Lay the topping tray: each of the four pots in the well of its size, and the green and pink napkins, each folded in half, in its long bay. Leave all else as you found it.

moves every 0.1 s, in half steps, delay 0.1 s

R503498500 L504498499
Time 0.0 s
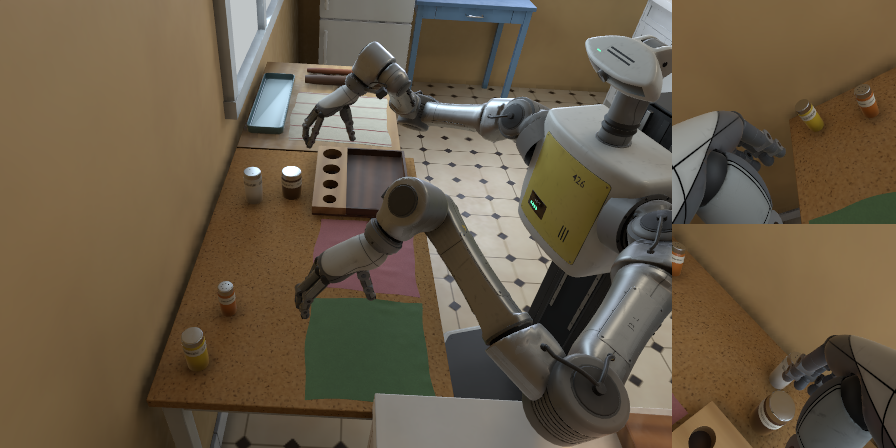C540 R502667537500600500403500478104t509490633i525612635m507613635r489613631e570673595 L504662395500600500597500523104t509510633i525388635m506387635r489387631e583645336

R489498500500504500500t500503501i500497501m500497500r500497500e494490500 L513498493500498500500
R467498502500510500500t500506501m500498500e489468506 L527498481500496500500
R443500503500518500500t500501500i500499500r500499500e477466497 L545500469500492500500
R422504508501524501500t500502500m500499500r500499500 L561500459500488500500
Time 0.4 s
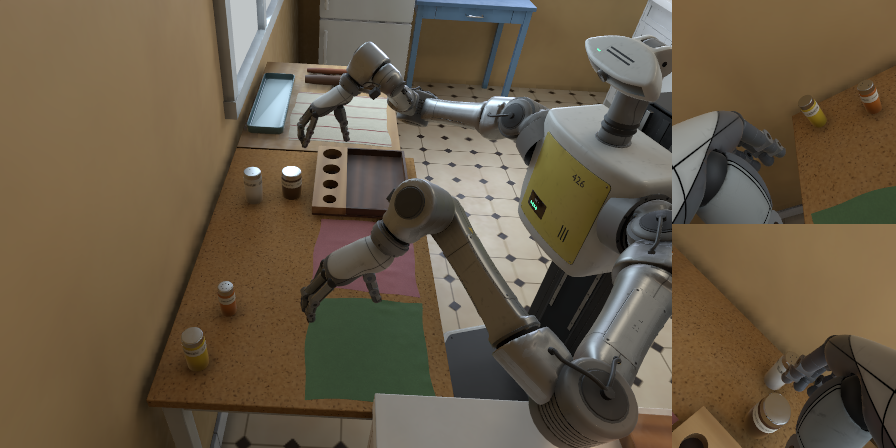C540 R497667538501600500402501483100t509494634i525610636m507611635r489610631e569670595 L507662393500600500597500525104t509510633i525388635m506387635r489387631e584645335

R417520508500530503500t500509502i500496501m500496500 L570502452500486500500
R422542508500534503500t500499500i500504499m500499500 L575506450500486500500
R439562505500532503500t499500500 L573512451501486499500
R460576503503530503500t499495498i500504498m500501500 L566520456500486497500
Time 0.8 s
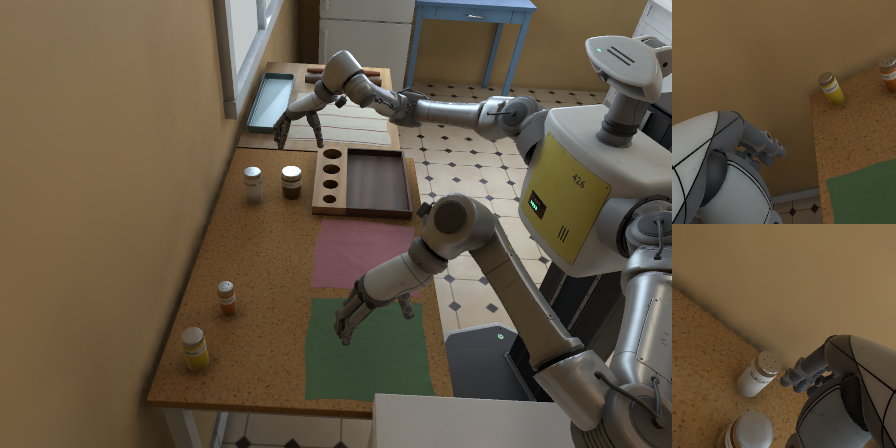C540 R480673540501600499400501505095t510497635i525607636m507609635r489610631e562669590 L522664383499600500594501534104t509510633i525388635m506387635r489387631e596645326

R476572502503524503500 L552526467500488497500
R486556500500516503500 L535524479499490499500
R494532500500510503500t500499500 L520518489499492499500
R499512501
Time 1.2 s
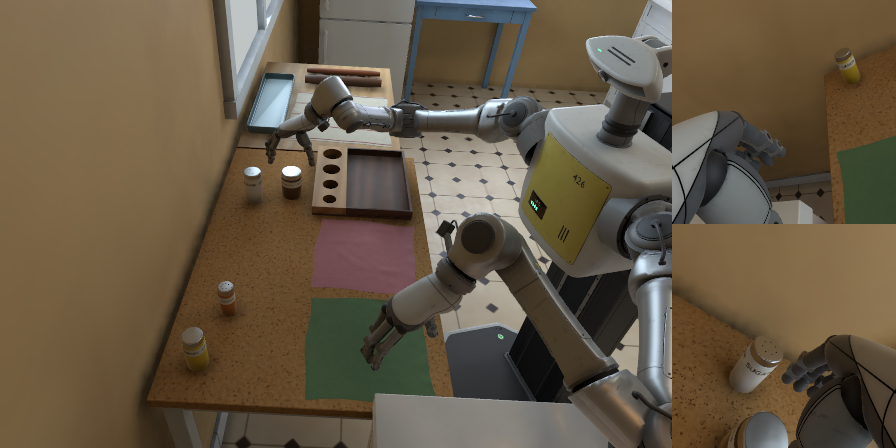C540 R474687540500600500402500520099t509493633i525609635m507609635r489610631e561676585 L531669376499600500591501542104t509510633i525388635m506387635r489387631e607647320

R501502501 L504500499501500499500
hold
hold
hold
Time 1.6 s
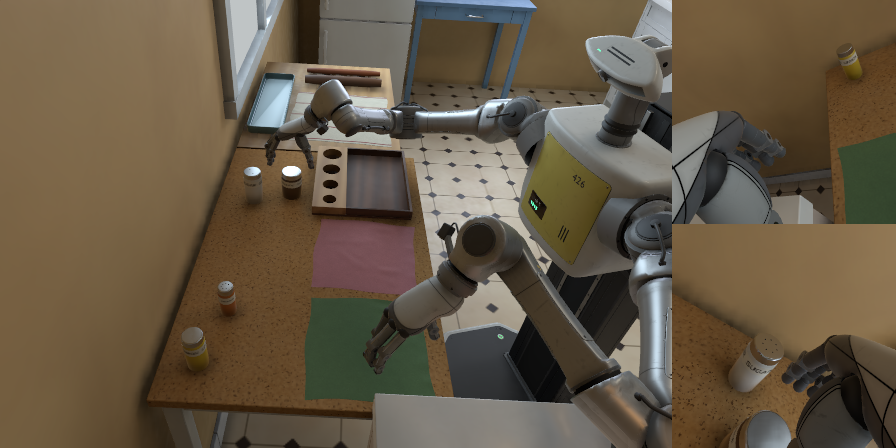C540 R474688540500600500402499521100t509493634i525609635m507609635r489610631e561677585 L532669376500600500590500543104t509510633i525388635m506387635r489387631e608647320

R503498500
R506496500 L503498500
hold
R503496500
L503498500
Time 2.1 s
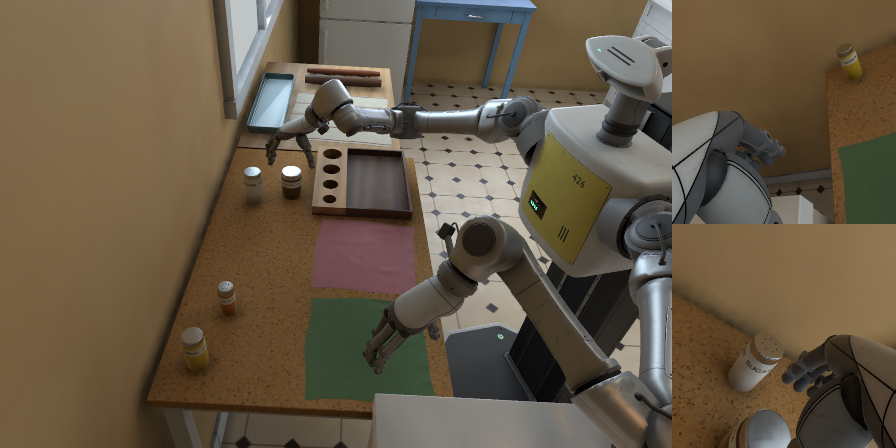C540 R475688540499600500402499521100t509493634i525609635m507609635r489610631e561677585 L532669376500600500590500543104t509510633i525388635m506387635r489387631e608647320

hold
R503502500t500502500i500497500m500498500r500498500
R500518500t501506500i500493500m500494500r500494500
R499536501t501509500i500491500m500491500r500491500
R500548503t502510500i500490500m500490500r500490500
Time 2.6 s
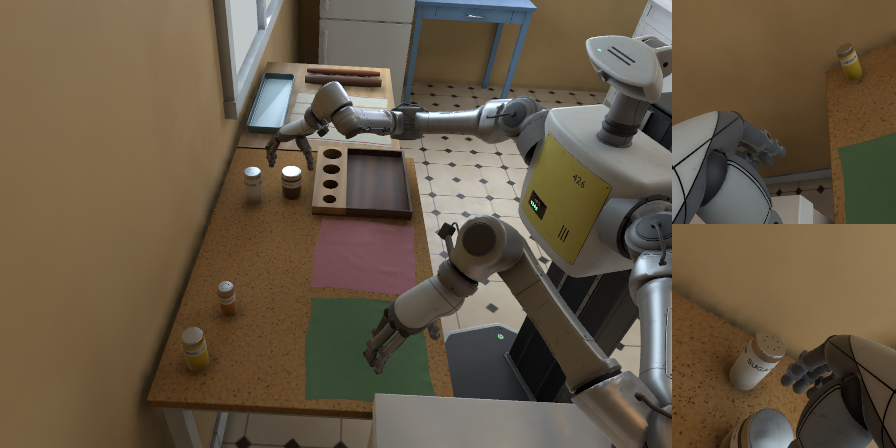C540 R474690540500600500402500521091t510498634i525603635m506605635r489606631e562678585 L532669376500600500590500543104t509510633i525388635m506387635r489387631e608647320

R501550501500500500500t502510500i500490500m500490500r500490500
R503544500t502510500i500489500m500490500r500490500
R501532499t502511500i500489500m500489500r500489500
R501518499t502511500i500489500m500489500r500489500
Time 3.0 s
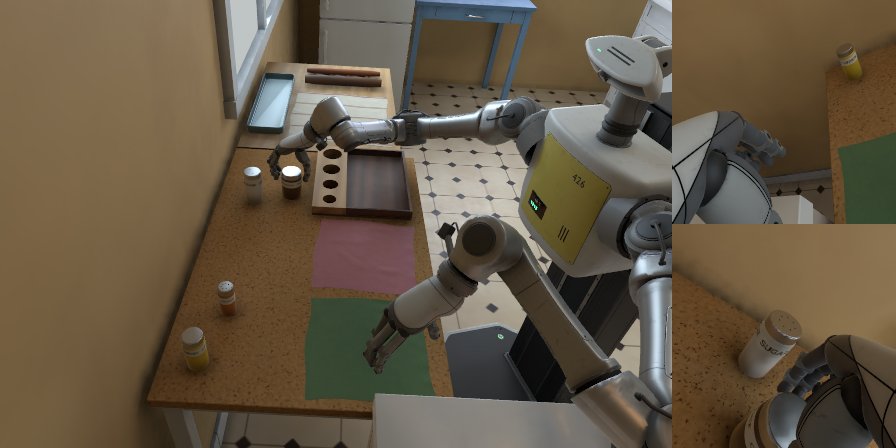C540 R474701540500600500402500521065t512510634i525590635m506592635r489592631e565683585 L532669376500600500590500543104t509510633i525388635m506387635r489387631e608647320

Rt501509500i500495500m500495500r500495500
R503498500t500497500i500496500m500495500r500495500
Rt500506500m500498500r500495500
Rt501519498i499490499m500494499
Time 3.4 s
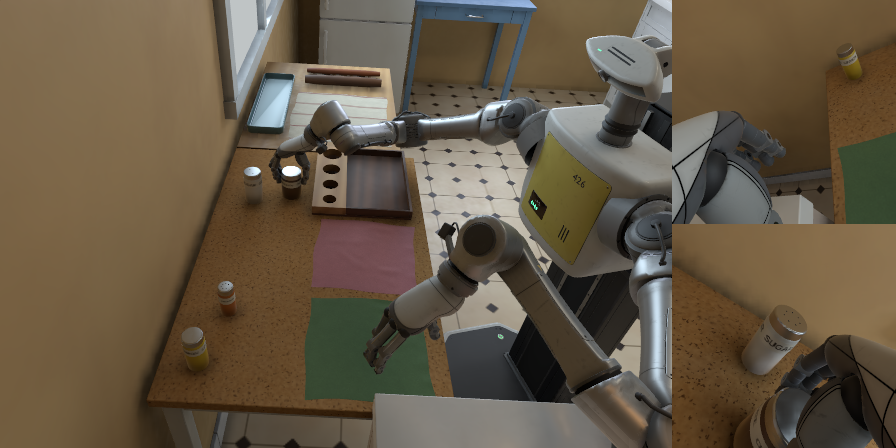C540 R474702540500600500402500521055t512513634i525583635m506585636r489583631e566684585 L532669376500600500590500543104t509510633i525388635m506387635r489387631e608647320

Rt503532494i499485497m500492498
Rt502532493i499484497
Rt503531493i499482496m500489497r500498500
Rt502528494i499483497r500497500
Rt502525495i498485497m500490498
Rt502523496i498486498
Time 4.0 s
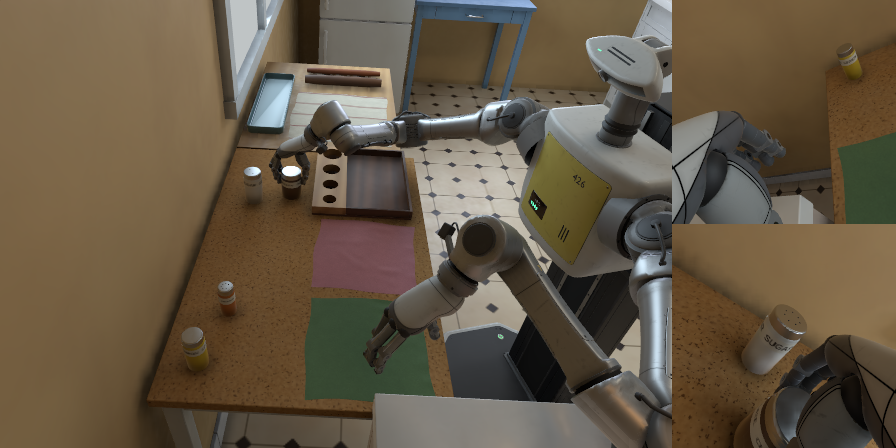C540 R474702540500600500402500521051t513516634i525582635m507585635r489578631e566684585 L532669376500600500590500543104t509510633i525388635m506387635r489387631e608647320

Rt501521496i498487498m500491498r500497499
Rt501520496i499488498m500492498
Rt501519497i499489498
Rt501519497r500499500
Rt501519497
R503492500t501520497i499489498
R504474501t501520497
R509454508t501521497
R521446530t501520497
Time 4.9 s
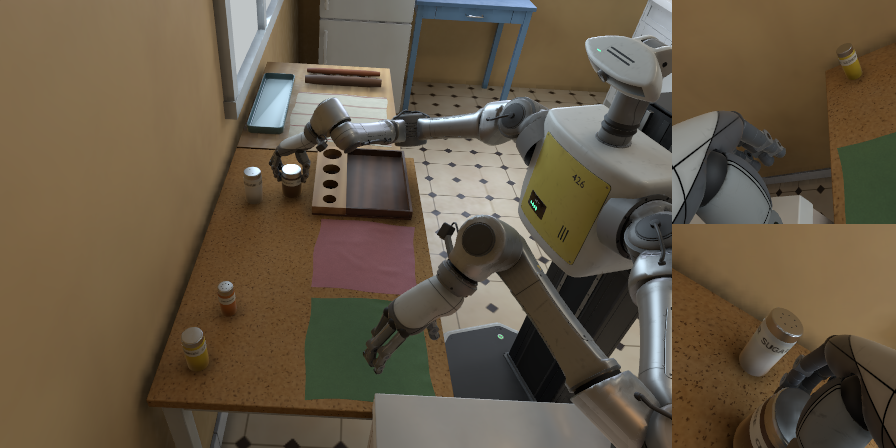C540 R474699541500600500402500521052t513516634i525582635m507585635r489578631e565683585 L532669376500600500590500543104t509510633i525388635m506387635r489387631e608647320

R537448554t501520497
R550462572t501520497
R556480580t501520497
R557492582499502499500t501520497
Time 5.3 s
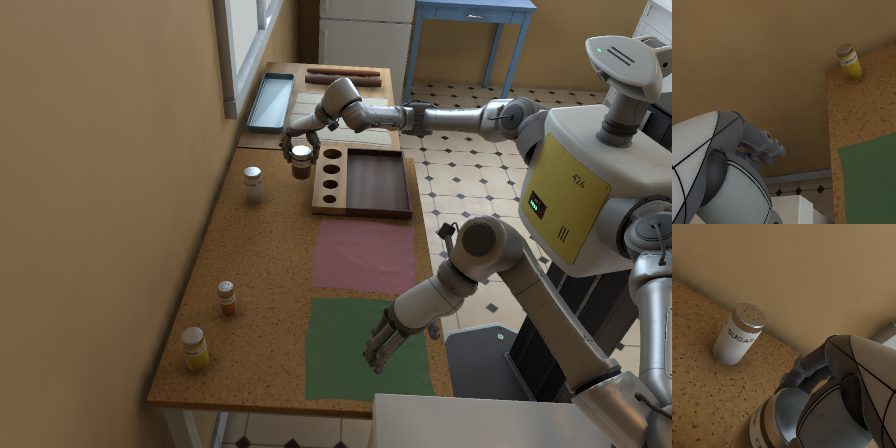C540 R482691553499600500402499521052t513516634i525582635m507585635r489578631e572678593 L532669376500600500590500543104t509510633i525388635m506387635r489387631e608647320

R557496582t501520497
R557496582t501520497
R557496582t501520497
R553496577501502499500t501520497
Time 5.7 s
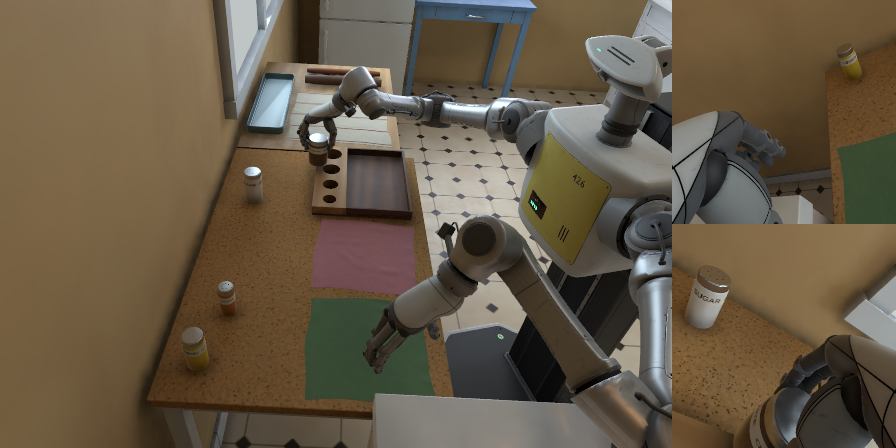C540 R494690570499600499402500522052t513516634i525582635m507585635r489578631e589677604 L532669376500600500590500543104t509510633i525388635m506387635r489387631e608647320

R548496570t501520497
R538496552t501520497
R526496534t501520497
R513496515t501520497
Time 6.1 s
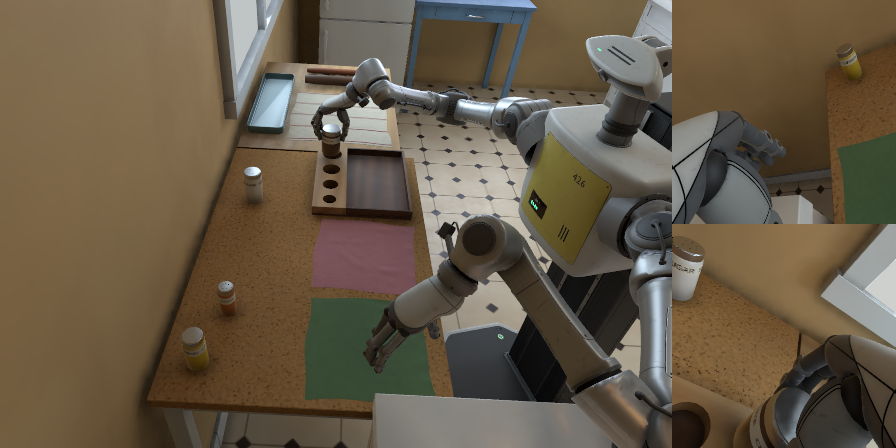C540 R503690584500600499403500523052t513515634i525582635m507585635r489578631e603676609 L532669376500600500590500543104t509510633i525388635m506387635r489387631e608647320

Rt501520497
Rt501520497
Rt501520497
Rt501520497
Rt501520497
Rt501520497
R503494497t501520497
Rt501520497
Rt501520497
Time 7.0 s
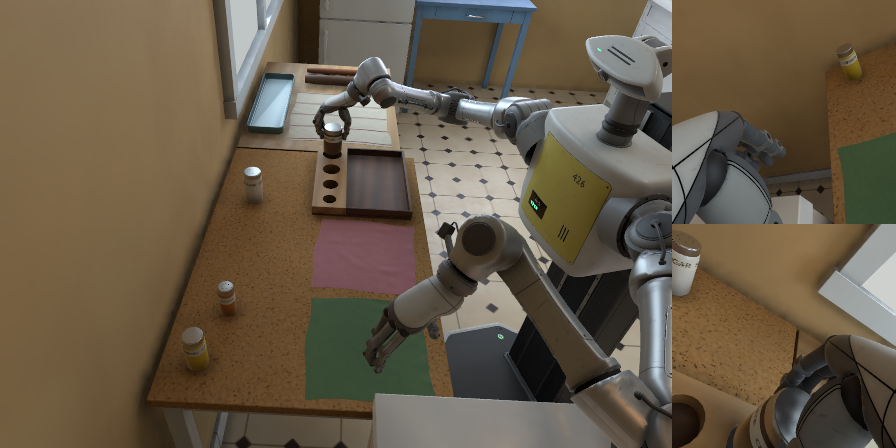C540 R504690585500600500403500523052t513516634i525582635m507585635r489578631e605676610 L532669376500600500590500543104t509510633i525388635m506387635r489387631e608647320

Rt501520497
Rt501520497
R504502499t501520497
R504510499t501520497
R504516499t501520497
R503514497t501520497
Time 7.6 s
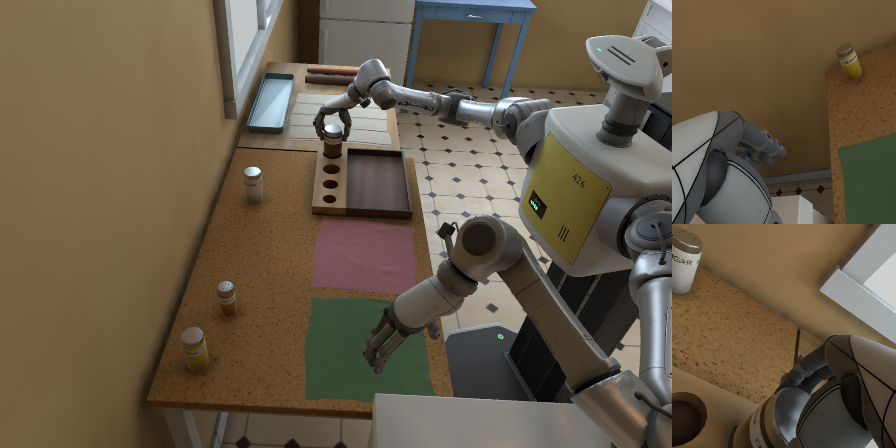C540 R504692585500600500403500523052t513516634i525582635m507585635r489578631e605677610 L532669376500600500590500543104t509510633i525388635m506387635r489387631e608647320

R503514497t501520497i498489498
R501518499t501520497
R503520500t501520497
R503520500t502520497
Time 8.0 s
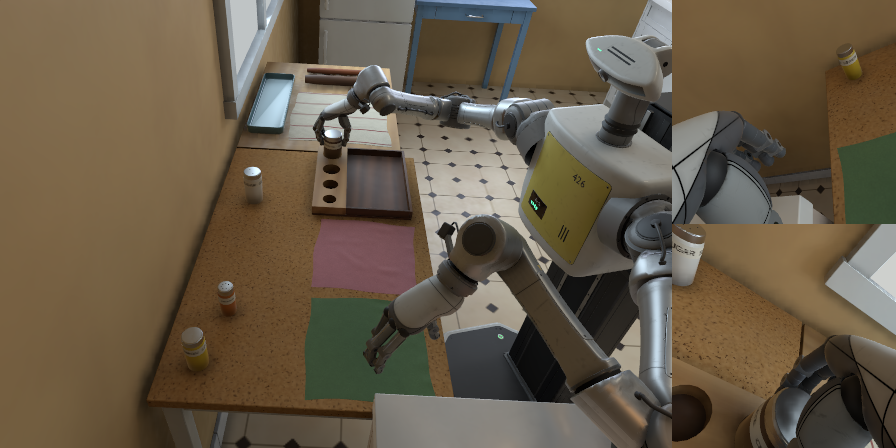C540 R504697585500600500403500523052t513515634i525582635m507585635r489578631e606679609 L532669376500600500590500543104t509510633i525388635m506387635r489387631e608647320

R503514497t501521497i499488498
R503504497t501521497
Rt501520497
Rt501521497
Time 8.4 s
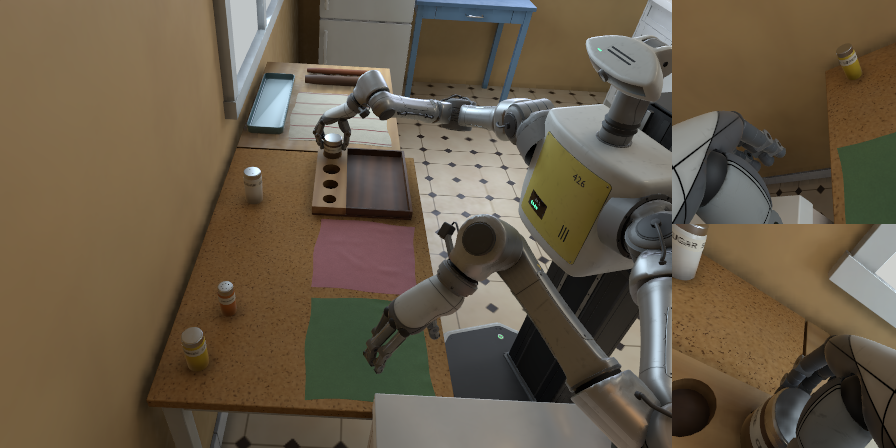C540 R504700585500600500403500523052t513515634i525582635m507585635r489578631e607681608 L532669376500600500590500543104t509510633i525388635m506387635r489387631e608647320

Rt501519497i499489498m500493499
R503498500t501509499i499495499m500497499
Rt500499500i499500500m500499500r500501500
Ri500501500m500501500
hold
Rt500499500i500501500m500501500r500501500
Ri500501500m500502500r500502500
Rt499495500i500506500m500506500r500506500
Rt499494500i500510500m500508500r500513500
Rt499492500i500512500m500510500r500515500
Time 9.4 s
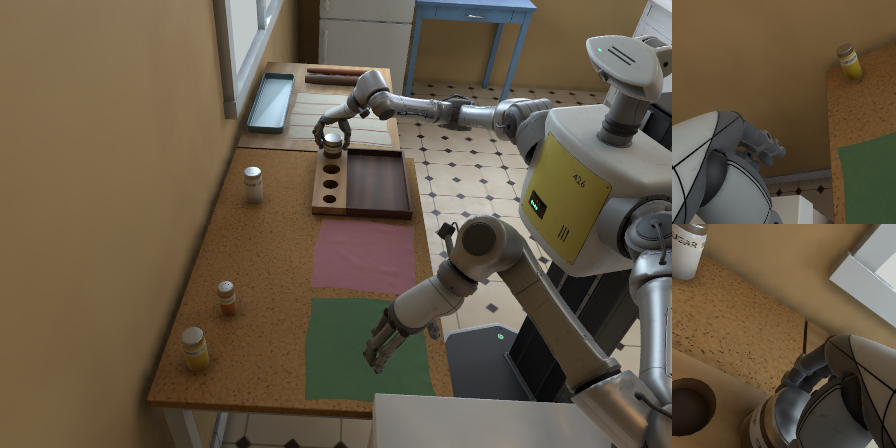C540 R504700585500600500403500523062t512510634i525588635m507590635r489583631e607681608 L532669376500600500590500543104t509510633i525388635m506387635r489387631e608647320

Rt499491500i500511500m500510500r500516500
Rt498490500i500510500m500511500r500514500
Ri500508500r500510500
hold
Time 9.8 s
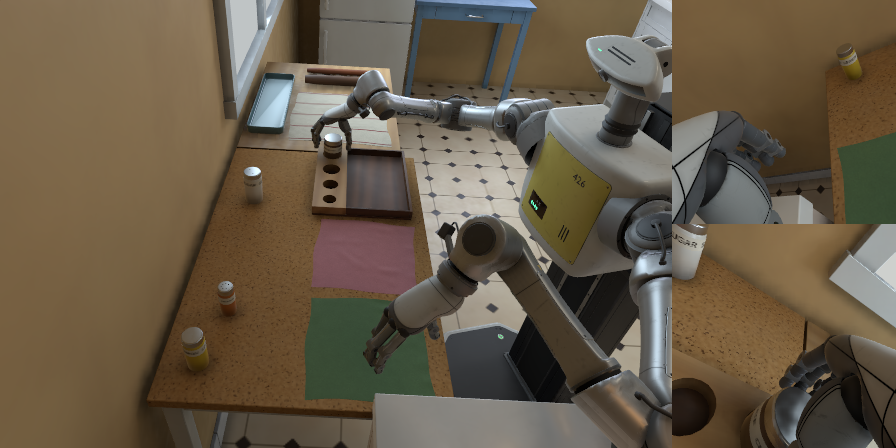C540 R504700585500600500403500523088t510499634i525602636m507603636r488603632e607681608 L532669376500600500590500543104t509510633i525388635m506387635r489387631e608647320

Rm500501500
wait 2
R501484499
R501462499
R489444486501498501500
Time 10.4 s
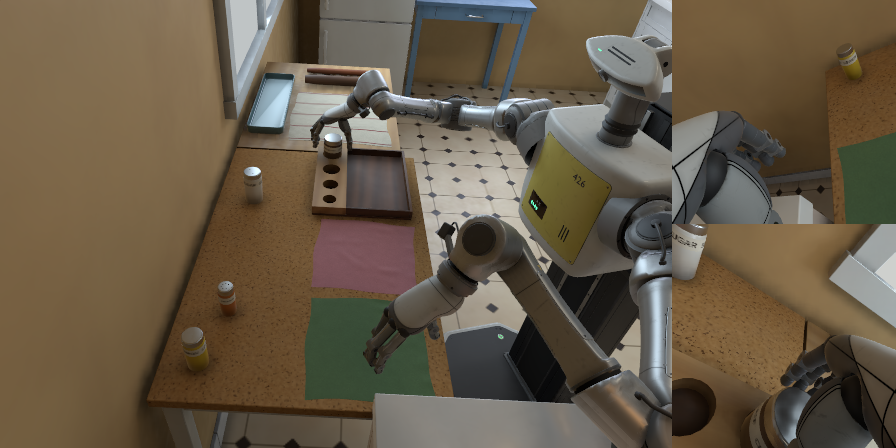C540 R504699585500600500403500523092t510497634i525605636m507605636r488606632e607681608 L532669376500600500590500543104t509510633i525388635m506387635r489387631e608647320

R469438466501496501500
R449446449500494500500
R436462437500494500500
R429476430500492500500
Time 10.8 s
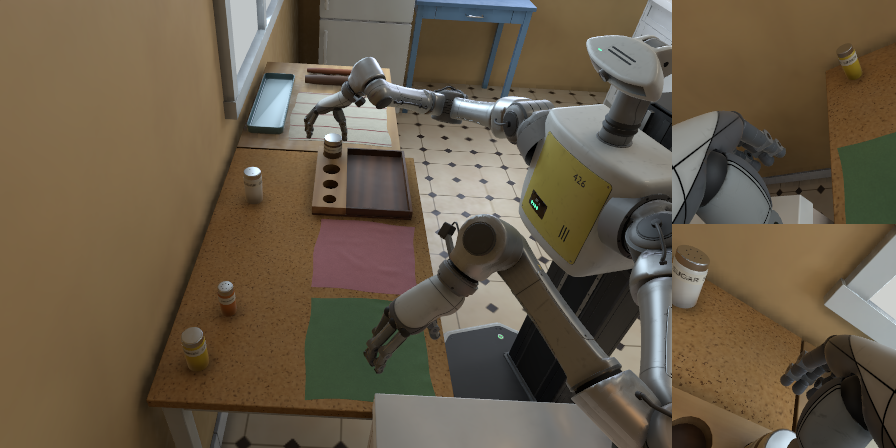C540 R498688579500600500402500520092t510497634i525605636m507605636r488606632e596674608 L532669376500600500590500543104t509510633i525388635m506387635r489387631e608647320

R427482428499492501500
R427488428499492501500
R427492428500494503500
R427494428500494503500
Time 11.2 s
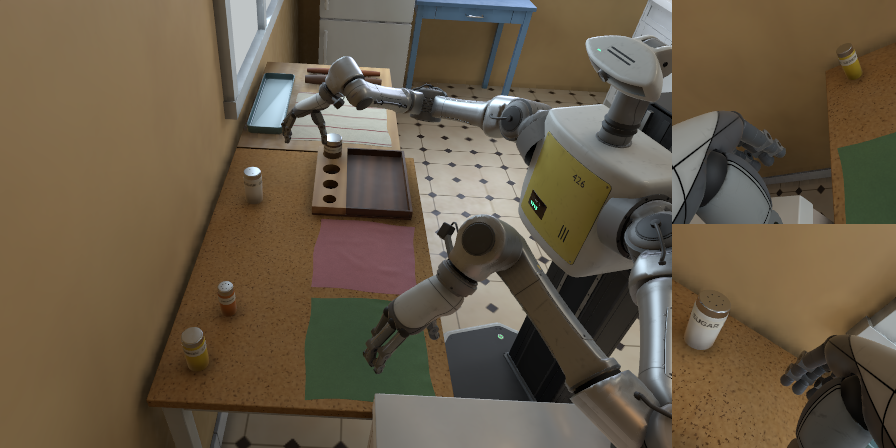C540 R482684564501600500401501515092t510497634i525605636m507605636r488606632e577670601 L532669376500600500590500543104t509510633i525388635m506387635r489387631e608647320

R426496427500492503500
R426498427500492503500
R426500427497492503500
R429500430499492504500
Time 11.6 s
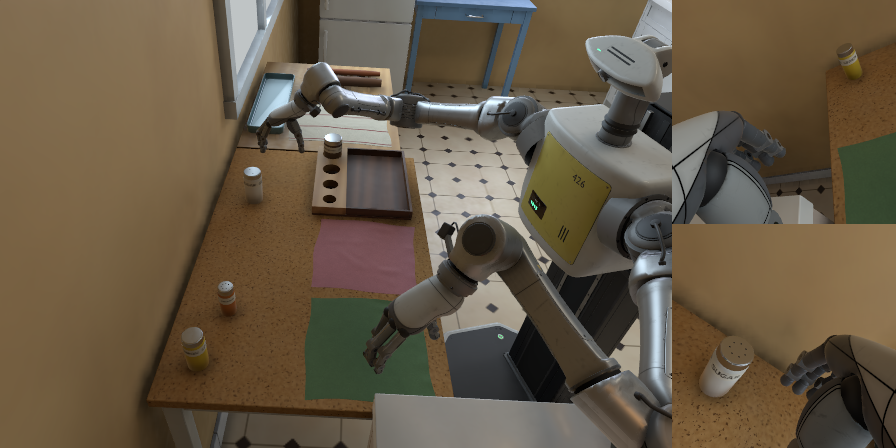C540 R466683549501600501401501510092t510497634i525605636m507605636r488606632e560670588 L532669376500600500590500543104t509510633i525388635m506387635r489387631e608647320

R433500431500492503500
R445498442
R460498458500496503500
R477498475
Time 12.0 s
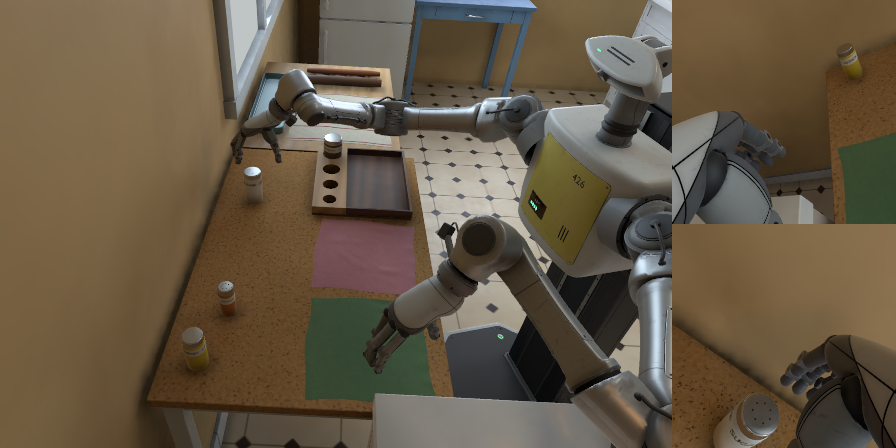C540 R451683536501600500400501505092t510497634i525605636m507605636r488606632e547669574 L532669376500600500590500543104t509510633i525388635m506387635r489387631e608647320

hold
hold
hold
hold
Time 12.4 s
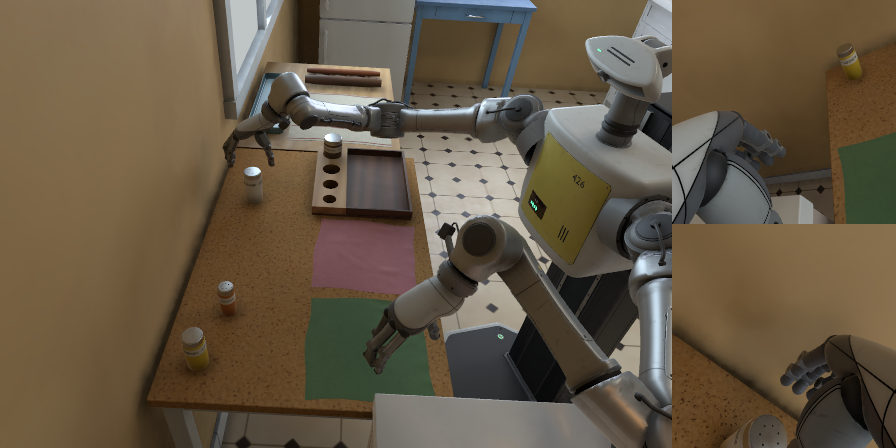C540 R448683532500600500400500504092t510497634i525605636m507605636r488606632e545668570 L532669376500600500590500543104t509510633i525388635m506387635r489387631e608647320

hold
R501500501
hold
R501500501
hold
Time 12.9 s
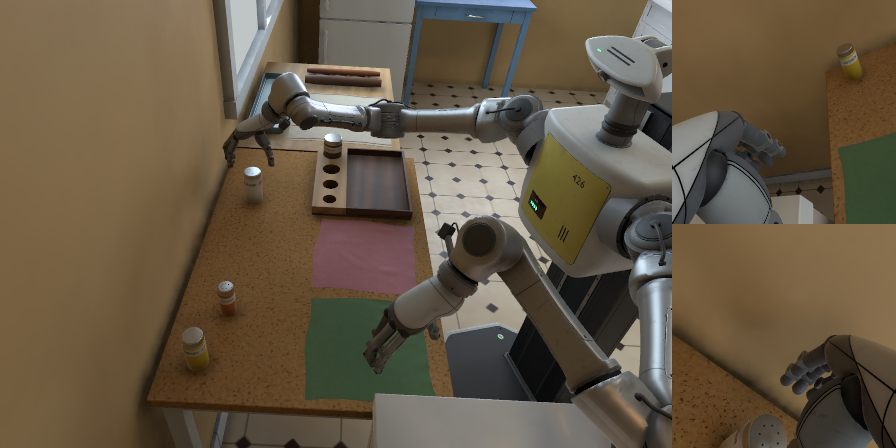C540 R448684532500600500400500504092t510497634i525605636m507605636r488606632e545668570 L532669376500600500590500543104t509510633i525388635m506387635r489387631e608647320

hold
R504520501i500498500m500498500r500499500
R503546503t501504500i500495500m500495500r500495500
R501560501t501507500i500492500m500492500r500492500
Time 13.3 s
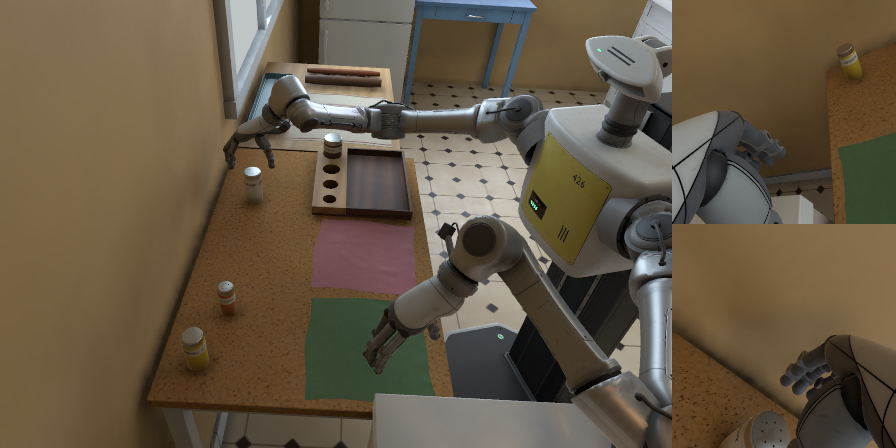C540 R448687533500600500400500504091t510497634i525604636m507604636r488605632e546669571 L532669376500600500590500543104t509510633i525388635m506387635r489387631e608647320

R503564500t502510500i500490500m500490500r500490500
R503556500t502510500i500490500m500489500r500489500
R503546500t502510500i500490500m500489500r500489500
R503524500t502510500i500490500m500489500r500489500
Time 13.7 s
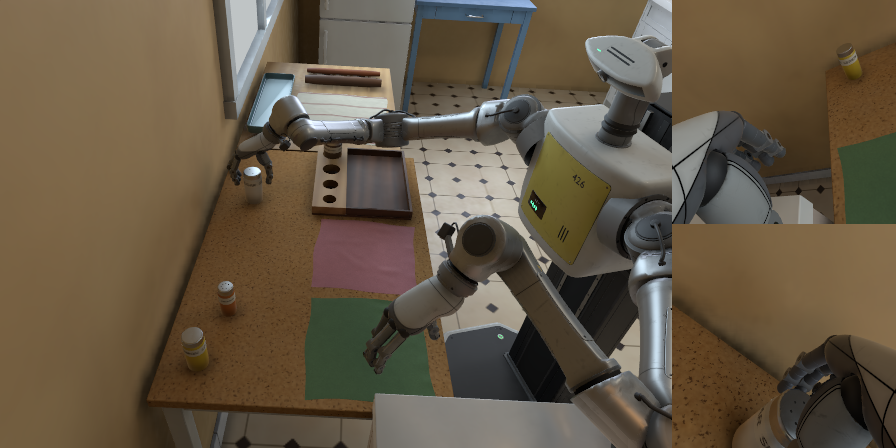C540 R447700533500600500400500504067t512509634i525592636m507592636r489592632e549676570 L532669376500600500590500543104t509510633i525388635m506387635r489387631e608647320

Rt502509500i500489500m500489500r500489500
Rt502509500i500490500m500494500r500495500
Rt501508500i500495500m500498500r500495500
Rt500503499m500497499r500495500
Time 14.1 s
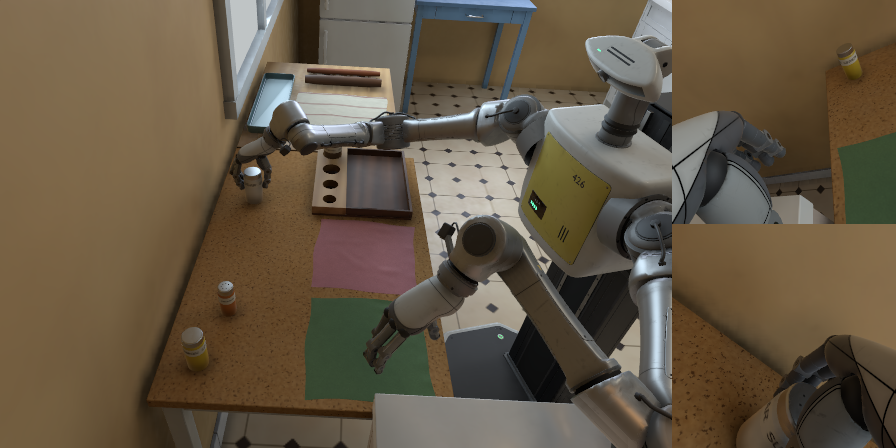C540 R448702533500600500400500504047t513518634i525580636m507582636r489581632e549678570 L532669376500600500590500543104t509510633i525388635m506387635r489387631e608647320

Rt501515497i499491498m500494498r500494500
Rt502526494i499484496m500490497
Rt502529493i498483496m500490497
Rt502530492i498482495m500488497r500499500
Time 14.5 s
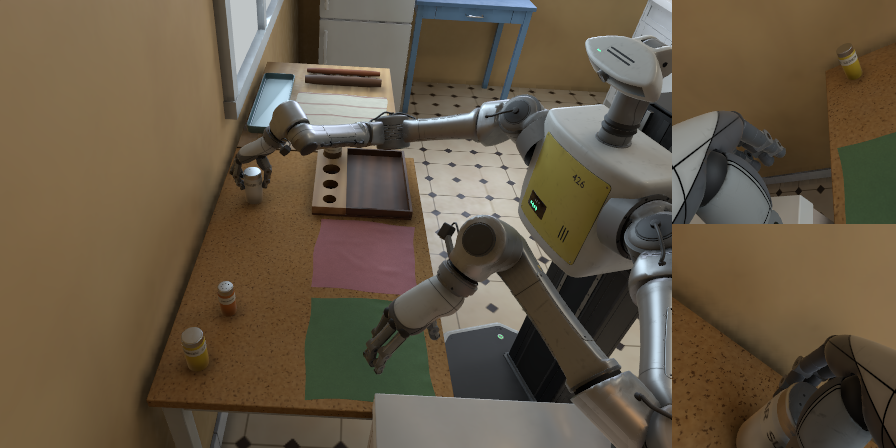C540 R448702533500600500400500504044t514520634i525579635m507581635r489575632e549678570 L532669376500600500590500543104t509510633i525388635m506387635r489387631e608647320

Rt502529493i498483496r500498500
Rt502527493
Rt502526494i499484497m499489498
Rt502524495i499485497m499490498
Rt501522495i498486497
Rt501520496i498487497m500491498
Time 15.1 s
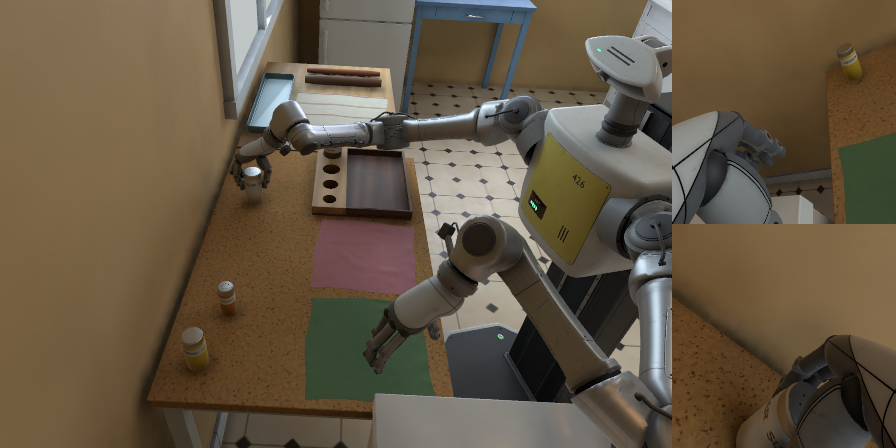C540 R448702533500600500400500504044t514520634i526579636m506581636r489573632e549678570 L532669376500600500590500543104t509510633i525388635m506387635r489387631e608647320

Rt501519497i498488498
Rt501518497
Rt501518497i499489498m500492498
Rt501518497
Rt501517497i499490498m500493498
R503496500t500516497
Rt500516497
Rt500516497
Rt500517497
R504484501t500517497
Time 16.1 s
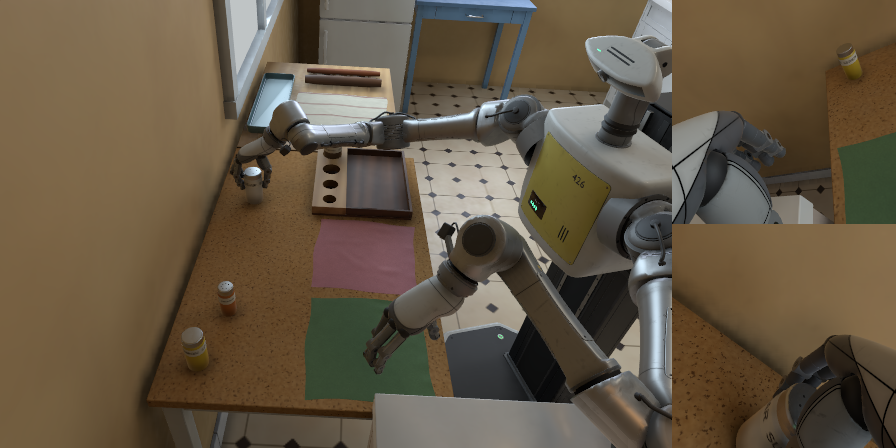C540 R448702533500600500400500504044t513519634i525579636m506580636r489573632e549678570 L532669376500600500590500543104t509510633i525388635m506387635r489387631e608647320

R509460503t500518497
R528448514500502500500t500518497e503476523
R561450532500506500500t500518497
R587464546500510500500t500517497
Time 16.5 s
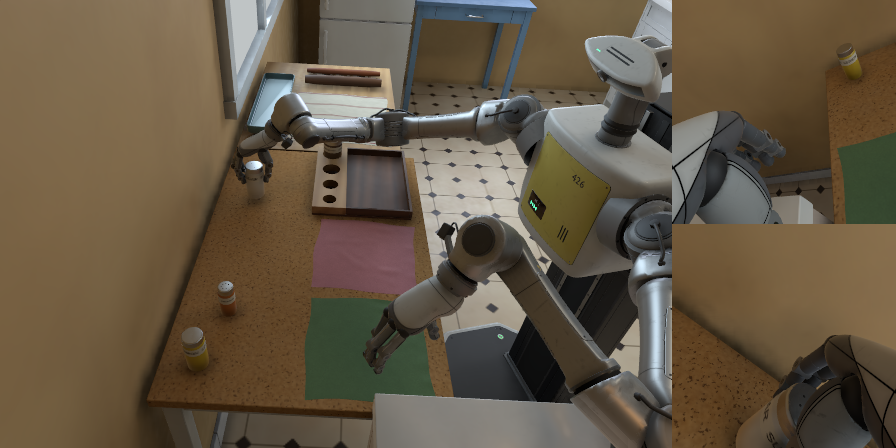C540 R450696534500600500400500505044t513519634i525579636m506581636r489573632e550675573 L532669376500600500590500543104t509510633i525388635m506387635r489387631e608647320

R598476552500510500500t500517497
R599484553500510497500t500517497
R599490553500510497500t500517497
R599494553500508497500t500517497
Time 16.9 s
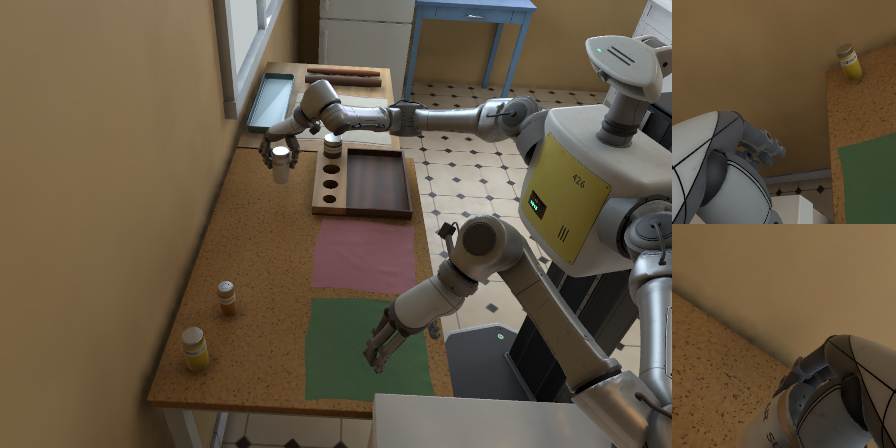C540 R469691545499600500401499512044t513519634i525579636m506580636r489573632e563676588 L532669376500600500590500543104t509510633i525388635m506387635r489387631e608647320

R601498555500508497500t500518497
R599498553500510497500t500518497
R595498552500510497500t500517497
R581498543500508497500t500517497
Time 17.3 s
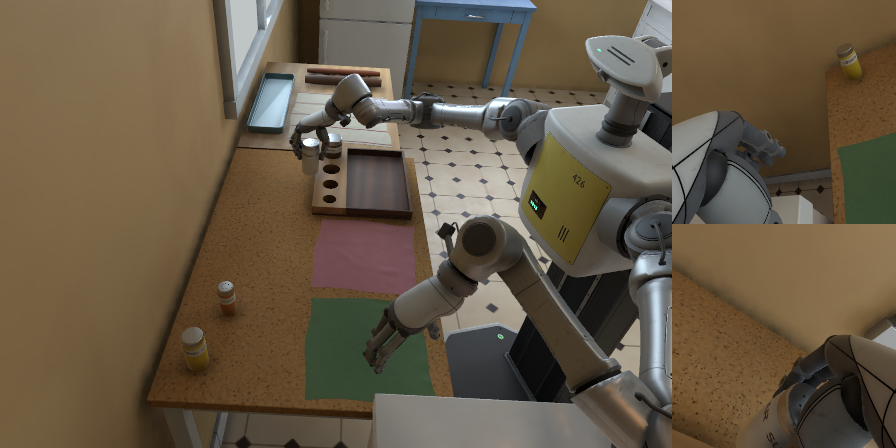C540 R490690556499600500402499518044t513519634i525579636m506581636r489573632e581676601 L532669376500600500590500543104t509510633i525388635m506387635r489387631e608647320

R561498532500506497500t500517497
R538498518t500517497
R517498508t500517497
Rt500517497
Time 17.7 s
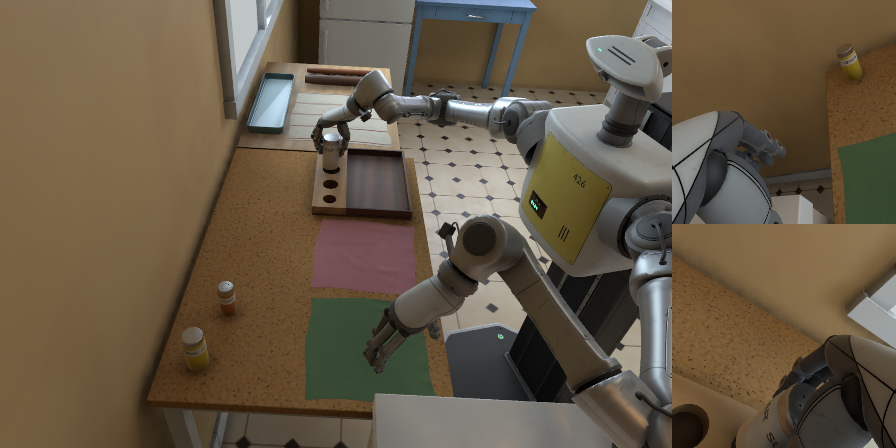C540 R503690563499600500403499522044t513519634i525579636m506580636r489573632e594676607 L532669376500600500590500543104t509510633i525388635m506387635r489387631e608647320

Rt500517497
Rt500517497
R503502500t500517497
R504510501t499517497
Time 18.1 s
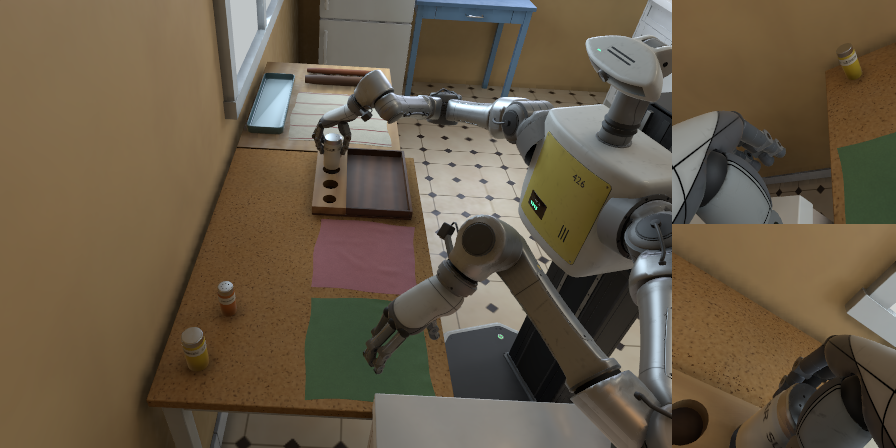C540 R504690563500600500403500522044t513519634i525579636m506580636r489573632e594675607 L532669376500600500590500543104t509510633i525388635m506387635r489387631e608647320

R504516501t499517497
R503516500t499517497
R503516500t499517497
R503518500t499517497
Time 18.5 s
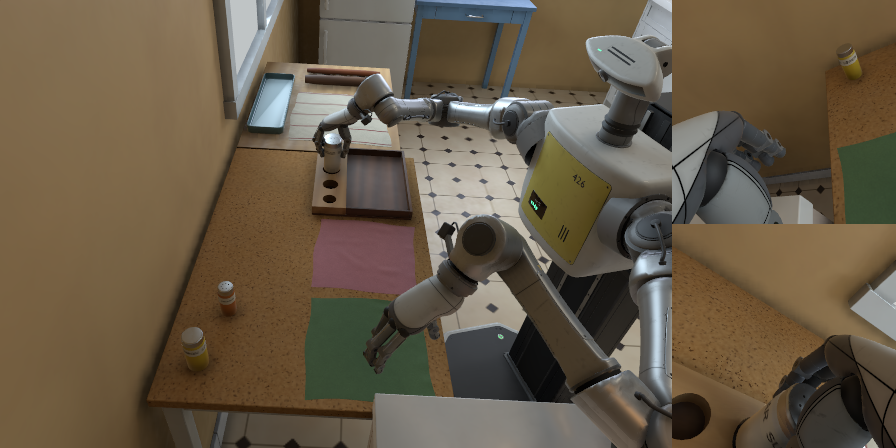C540 R504694564500600500403500522044t513519634i525579636m506580636r489573632e596677607 L532669376500600500590500543104t509510633i525388635m506387635r489387631e608647320

R501520499t499517497
R501520499t499517497
R503516500t499517497
Rt499517497
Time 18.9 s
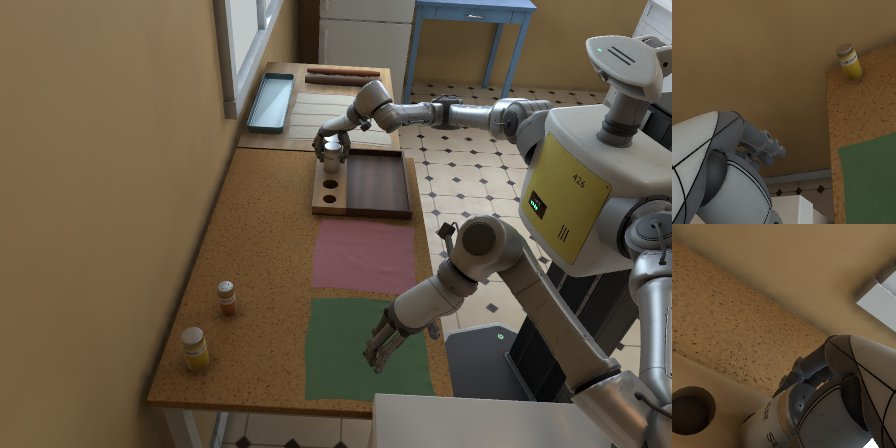C540 R504699564500600500403500522044t513519634i525579636m506580636r489573632e597680606 L532669376500600500590500543104t509510633i525388635m506387635r489387631e608647320

Rt499517497
R501498499t499518497
Rt499518497
Rt499509499i500495499m500497499
Rt500500499i501500500m500499500
Rt500499500i500501500m500501500r500501500
hold
Rt500500501i499501500m500501500r500502500
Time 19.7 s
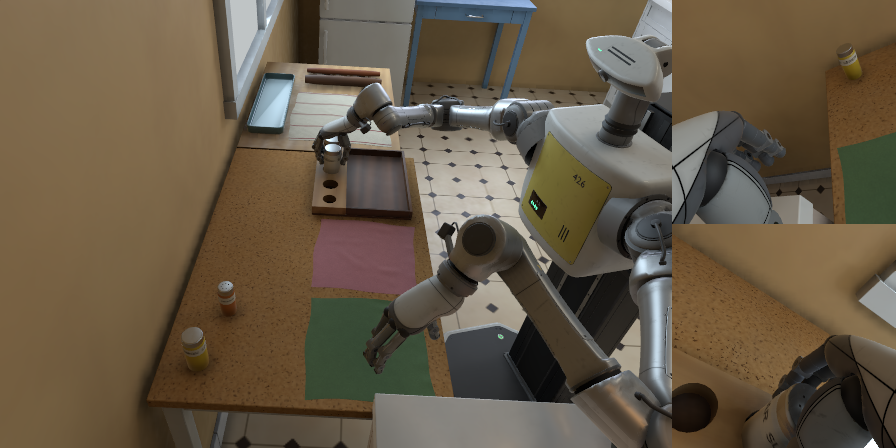C540 R504700564500600500403500522048t513517634i525580636m506581636r489574632e598680606 L532669376500600500590500543104t509510633i525388635m506387635r489387631e608647320

Rt500499500i500502500m500502500r500502500
Rt499496500i500506500m500505500r500505500
R503500500t499494500i500509500m500507500r500511500
Rt499492500i500511500m500509500r500517500
Rt499491500i500511500m500510500r500517500
